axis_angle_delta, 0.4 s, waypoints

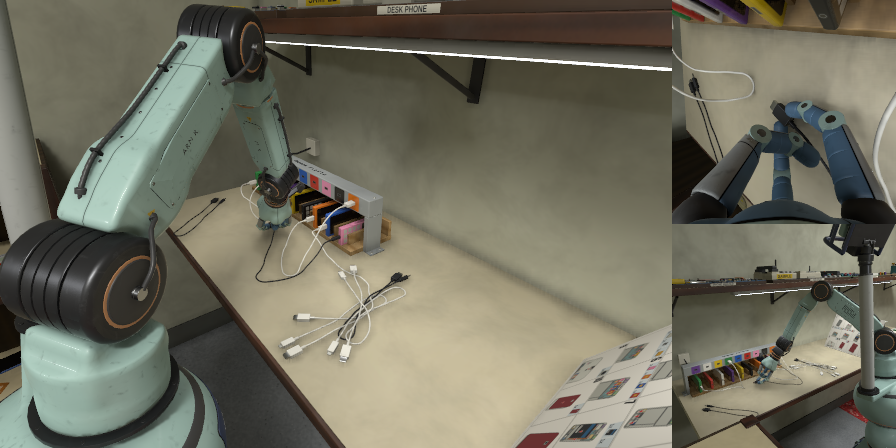R 429 442 29, 20 59 -78, -25 -74 -62, 22, tips 0 29 103, 14 3 147, -14 3 147. Base. Camera -15 -441 536, 54 70 -46, 80 -60 1

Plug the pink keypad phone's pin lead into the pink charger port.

position: 0.8 -2.0 10.2; rotation: -0.03 -0.04 -1.00 20.6; gripper: 0.7; thumb: 0.0 0.1 0.0; index: -1.5 -0.1 -0.6; middle: 1.5 -0.1 -0.7
base: 0.0 0.0 0.0
